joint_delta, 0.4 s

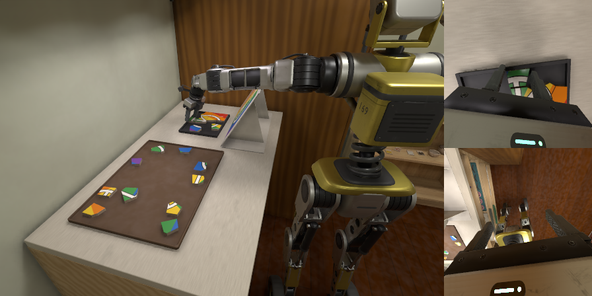R joints 110 34 -66 110 -59 115 -93, 321 -118 1258, 0 0 -100, 0 -100 0, 110. L joints 64 64 -80 47 -102 58 44, 470 648 890, 17 27 -95, 84 -54 -1, 52. Torso joints 484. Base. Camera -667 423 1441, 84 5 -54, 5 -100 0

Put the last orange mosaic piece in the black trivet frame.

R500500500500500500501500 L506553503574493514522499 B500500500
